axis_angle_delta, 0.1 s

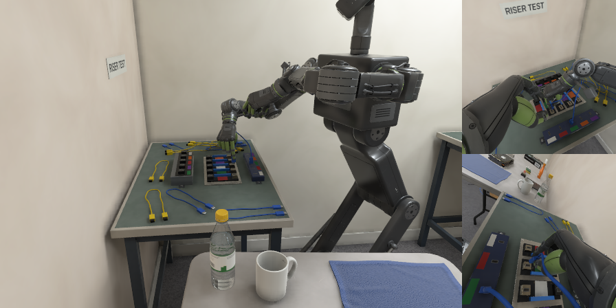R 426 -214 85, -6 14 -99, 56 82 9, 0, tips 11 39 124, 21 55 127, 7 45 63, -10 43 56, -22 42 50. L 367 -130 277, -8 -50 -86, -94 31 -10, 28, tips 15 -25 124, 23 -68 125, 7 -69 126, -10 -41 66, -21 -39 59. Base. Camera 862 927 553, -33 -88 -35, -94 35 -1

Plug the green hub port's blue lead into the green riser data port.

right position: 0.1 -0.1 -0.7; rotation: 0.04 0.09 -1.00 6.0; thumb: 0.5 1.4 -0.5; index: -0.1 -1.7 -0.7; middle: 0.0 0.0 0.0; ring: 0.0 0.0 0.0; little: 0.0 0.0 0.0
left position: 0.0 0.0 0.0; gripper: 2.9; thumb: 0.0 0.1 0.0; index: 0.0 0.0 0.0; middle: 0.0 0.0 0.0; ring: 0.0 0.0 0.0; little: 0.0 0.0 0.0
base: 0.0 0.0 0.0
